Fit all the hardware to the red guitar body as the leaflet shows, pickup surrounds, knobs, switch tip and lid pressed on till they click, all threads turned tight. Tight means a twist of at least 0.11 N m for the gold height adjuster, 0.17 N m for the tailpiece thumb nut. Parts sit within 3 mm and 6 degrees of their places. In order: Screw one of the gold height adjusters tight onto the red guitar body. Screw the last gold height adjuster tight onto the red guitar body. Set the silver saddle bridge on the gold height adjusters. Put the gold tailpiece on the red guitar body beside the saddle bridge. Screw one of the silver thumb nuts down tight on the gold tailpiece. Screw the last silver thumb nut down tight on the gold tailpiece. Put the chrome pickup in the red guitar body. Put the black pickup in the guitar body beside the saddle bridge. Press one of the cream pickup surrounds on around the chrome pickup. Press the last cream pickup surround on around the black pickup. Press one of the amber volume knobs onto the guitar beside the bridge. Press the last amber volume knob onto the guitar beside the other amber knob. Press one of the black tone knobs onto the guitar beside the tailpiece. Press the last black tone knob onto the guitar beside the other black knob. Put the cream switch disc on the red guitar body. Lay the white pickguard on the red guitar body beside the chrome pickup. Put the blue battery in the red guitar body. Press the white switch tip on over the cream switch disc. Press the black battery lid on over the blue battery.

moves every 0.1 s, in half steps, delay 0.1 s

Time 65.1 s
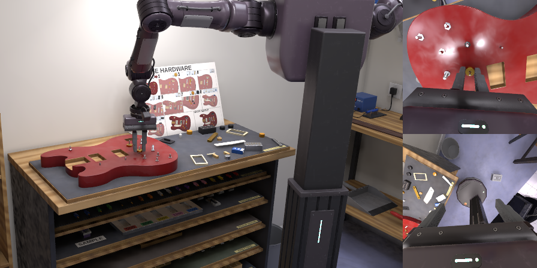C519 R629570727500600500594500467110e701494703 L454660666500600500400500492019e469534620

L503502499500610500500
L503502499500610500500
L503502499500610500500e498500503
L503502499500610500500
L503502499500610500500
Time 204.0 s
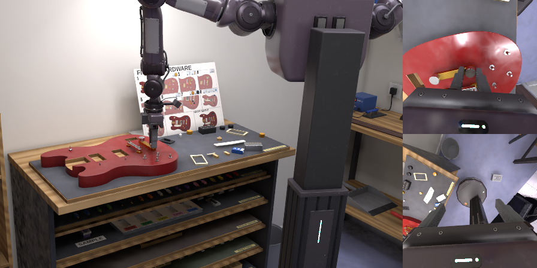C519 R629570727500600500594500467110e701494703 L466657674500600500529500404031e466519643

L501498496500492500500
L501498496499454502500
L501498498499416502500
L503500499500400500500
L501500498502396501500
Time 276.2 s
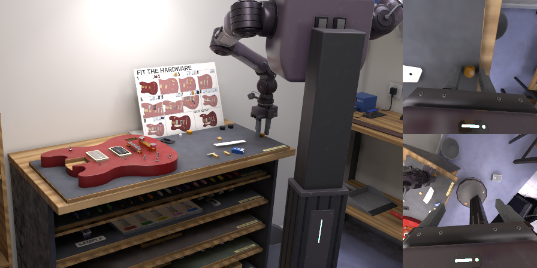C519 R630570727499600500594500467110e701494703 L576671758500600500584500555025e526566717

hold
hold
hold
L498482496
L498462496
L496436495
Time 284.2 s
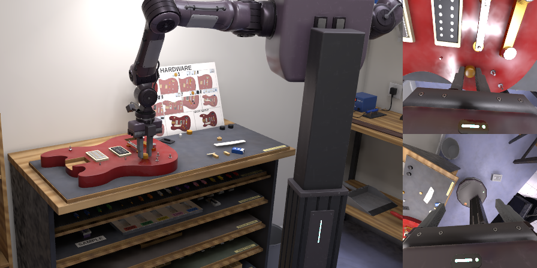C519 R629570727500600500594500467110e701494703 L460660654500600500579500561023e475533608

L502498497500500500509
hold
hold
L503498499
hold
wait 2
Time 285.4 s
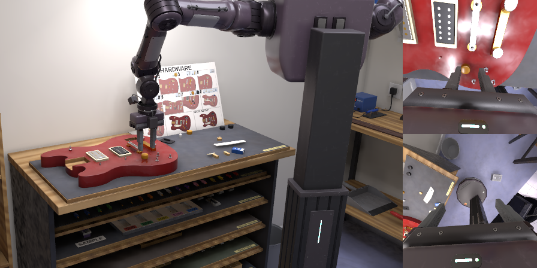C519 R629570726500600500594500467110e701494703 L463652661500600500581500559038e476532608

L538492608500524500500
L541498615500528500500
L543498611500528500500
L546498611500526500500
L546498611500526500500
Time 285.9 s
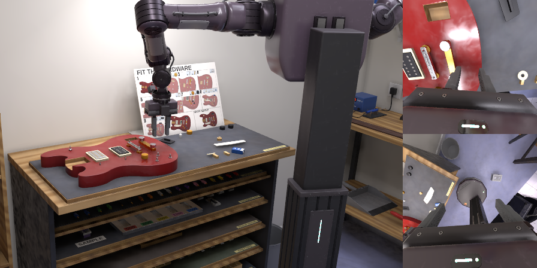C519 R629570727500600500594500467110e701494703 L474651692500600500593500537038e466539632

L544498610500526500500
L543496611500526500500
L543498611502528501500
L543498611502528501500
L543498611500526500500e526510619
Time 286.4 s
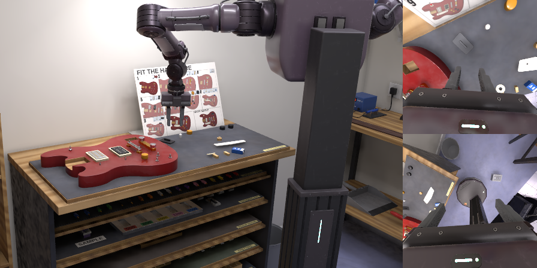C519 R629570727500600500594500467110e701494703 L485651723500600500599500512038e465545662

L543502611500526500500
L541508610502528501500
L541520603500526500500
L534538586500518500500
L525554563503508499500
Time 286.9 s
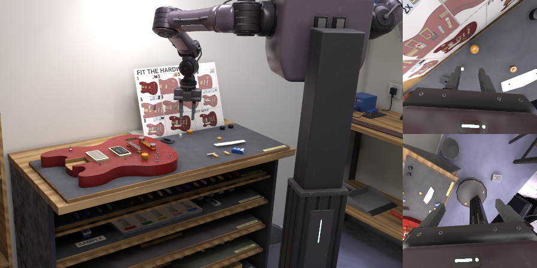C519 R629570727500600500594500467110e701494703 L496656753500600499599500489038e478550691

L513552531503504499500
L504538505
L499518494
hold
L498498499
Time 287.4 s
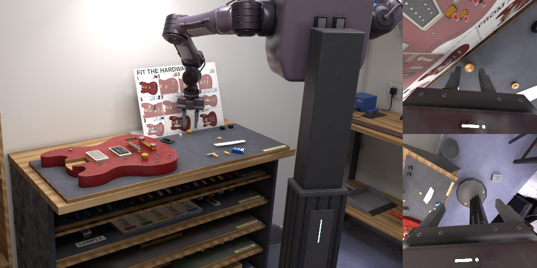C519 R629570727500600500594500467110e701494703 L498665757501600500599499487038e483555696

hold
L501502498
L501514498
L499524497499500502500
L501526496
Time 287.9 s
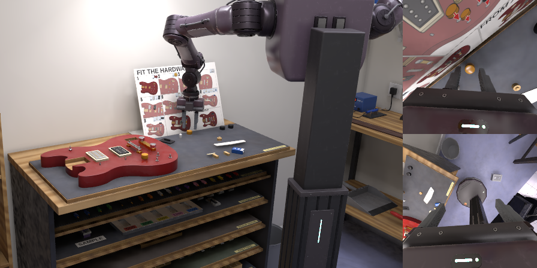C519 R629570727500600500594500467110e701494703 L497668757500600500599500487038e485556697

L499522497
L501512498
hold
hold
L499498497502498501462
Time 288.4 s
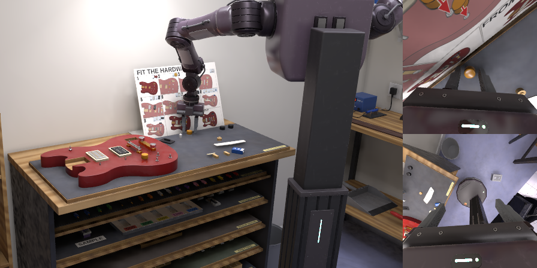C519 R629570727500600500594500467110e701494703 L498672757500600500599500487038e486558698

L499498497
L501498496500500500500
hold
hold
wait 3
L501484498
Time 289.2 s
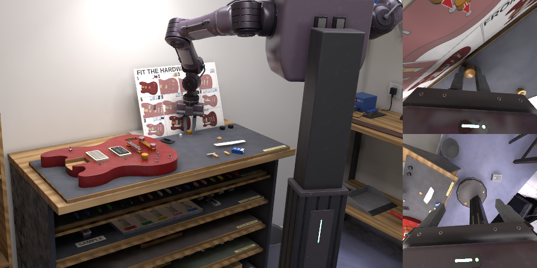C519 R629570727500600500594500467110e701494703 L497671757500600500599500488023e486558697

L501466498
L501440496
L497420486
L489416459500496500500
L483428426498494499500e449458436
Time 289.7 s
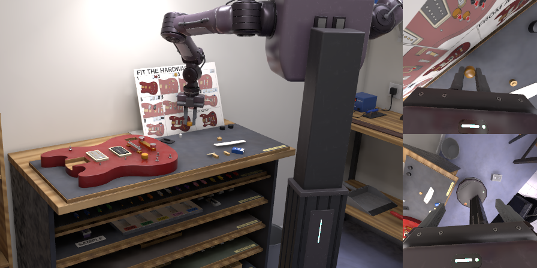C519 R629570727500600500594500467110e701494703 L496655753499600500599501489023e478549690

L477454402498492499500e448468416
L475478391498490499500e456482412
L474492386498490499500e464488408
L474498386500490500500
L474500386500490500500
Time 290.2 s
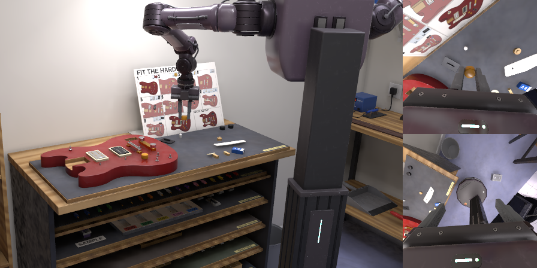C519 R629570727500600500594500467110e701494703 L490648727500600500600500496023e465543663

L475500387500492500500
L474500386500492500500
L474498386500490500500
L476498385498490499500
L475500387498490499500
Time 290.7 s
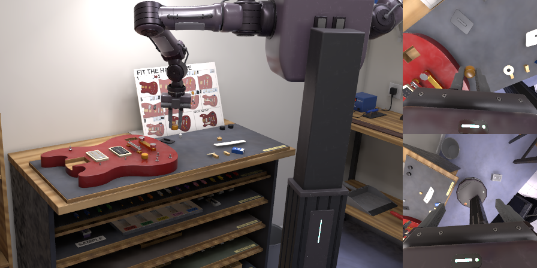C519 R629570727500600500594500467110e701494703 L482648696500600500600500505023e465539632

L474500388500490500500e534478393
L474498388500492500500e543482394
L475498387500492500500
L477502388500490500500
L479512399500492500500
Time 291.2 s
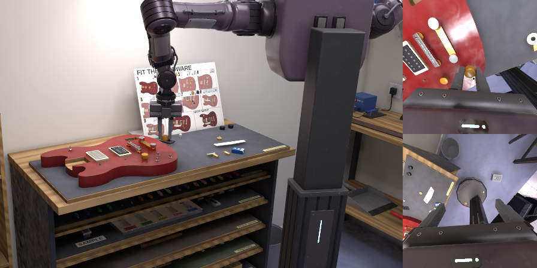C519 R629570727500600500594500467110e701493703 L475649665500600500599500514023e478532604

L483520418499496502500e532482464
L489526449499498502500e513496485
L496526478e499508502
L499516494e493504507
hold
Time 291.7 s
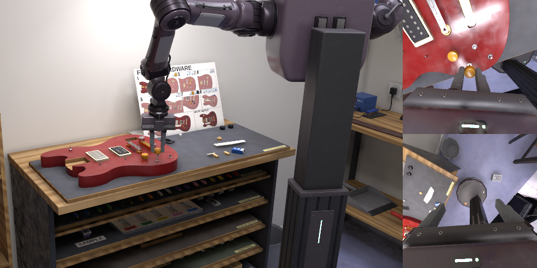C519 R629570727500600500594500467110e701494703 L471655650500600500599500517023e482530600

L502498497
hold
hold
hold
L502500501
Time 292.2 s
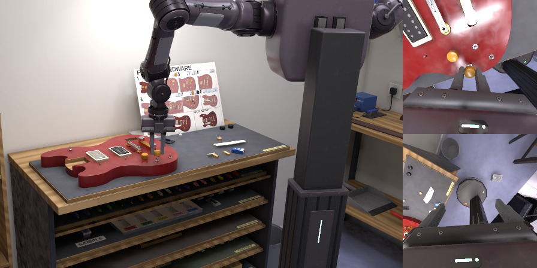C519 R629570727500600500594500467110e701493703 L471655649500600500598500517023e482530600

L502502501
L503504499
L503508499
L501510498
L501510498
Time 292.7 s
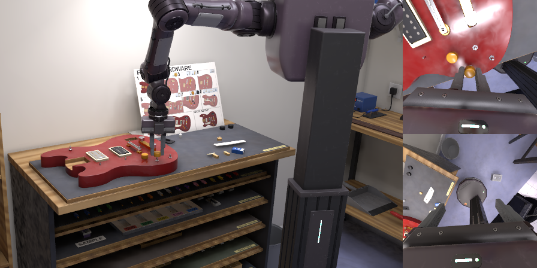C519 R629570727500600500594500467110e701493703 L471657650500600500598500517023e480531602

L503508499
L503508499
L501510498
L502510497
L503506499
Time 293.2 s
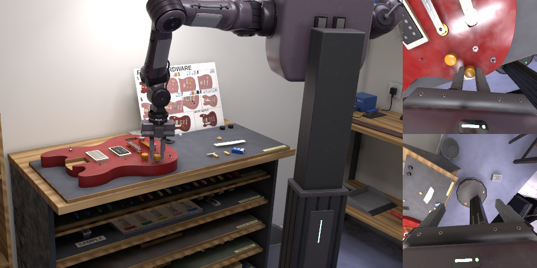C519 R629570727500600500594500467110e701493703 L471660650500600500598500517023e479532604

hold
L501498498
hold
hold
hold
